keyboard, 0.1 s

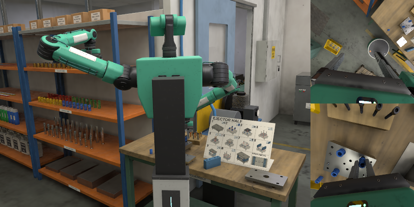R 201 679 1876, 0 100 0, 99 0 -12, 21. L -404 131 1686, 0 100 0, 100 0 -10, 110. Base. Camera 773, -1 22 98, 100 4 0

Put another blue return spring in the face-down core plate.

R> d1 f3 x21
